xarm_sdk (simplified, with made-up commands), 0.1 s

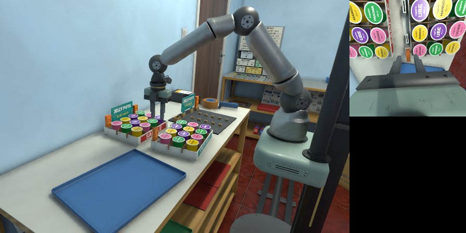R 553 244 911, 0 0 -100, -100 -9 0, 34. Base. Camera 50 1029 1262, 44 -83 -35, -87 -48 4
arm.set_servo_cartesian([553.3, 244.5, 910.9, 179.9, 0.1, -84.7])
arm.set_gripper_position(260)
base.move(0.0, 0.0, 0.0)

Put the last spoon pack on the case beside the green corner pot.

arm.set_servo_cartesian([558.3, 189.7, 931.5, 179.9, 0.1, -85.7])
base.move(0.0, 0.1, 0.0)
